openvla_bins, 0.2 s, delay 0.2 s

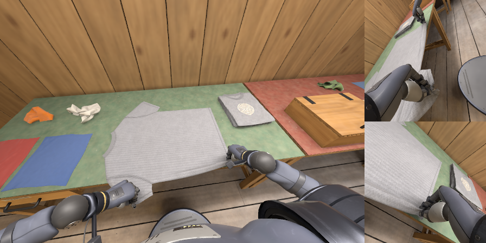R 244 197 626, 0 68 74, -14 -73 67, 0, tips 15 38 126, 22 51 126, 3 52 126, -12 47 122, -28 49 109. L -205 327 505, 0 67 74, -77 48 -43, 0, tips 14 -38 125, 20 -52 126, 4 -52 126, -12 -47 122, -28 -49 109. Base. Head -12 48. Camera 1427, 0 -67 -74

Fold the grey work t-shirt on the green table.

128 124 127 122 129 127 0 128 128 128 128 128 128 128 128 128 128 128 128 128 128 128 127 112 126 128 128 128 0 128 128 128 128 128 128 128 128 128 128 128 128 128 128 128 128 128 128 128 128
